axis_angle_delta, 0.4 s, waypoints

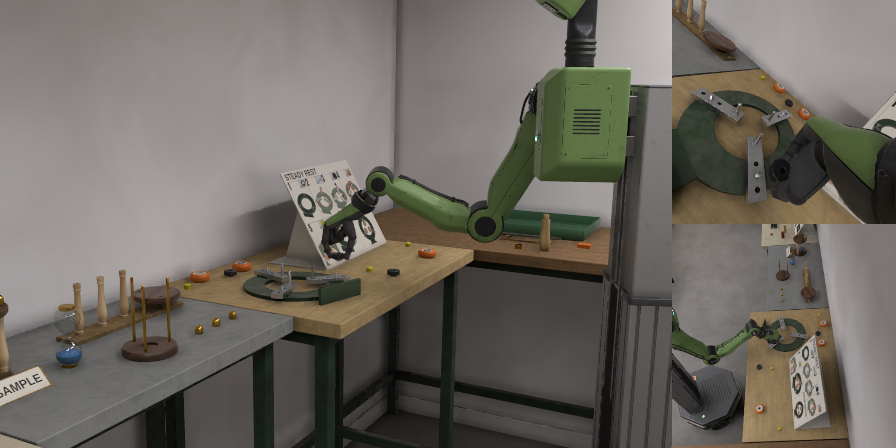R 594 -220 78, 0 0 -100, 98 -20 0, 16, tips 15 25 124, 15 68 125, 6 44 63, -10 43 56. Base. Camera 377 1797 537, 11 -98 -18, -99 -11 1

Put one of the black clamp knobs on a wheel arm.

position: 0.3 1.7 -1.9; rotation: 0.00 0.02 1.00 3.2; gripper: 0.1; thumb: 0.1 1.4 -0.4; index: 0.2 -1.5 -0.4; middle: 0.0 0.0 0.0; ring: 0.0 0.0 0.0
base: 0.0 0.0 0.0
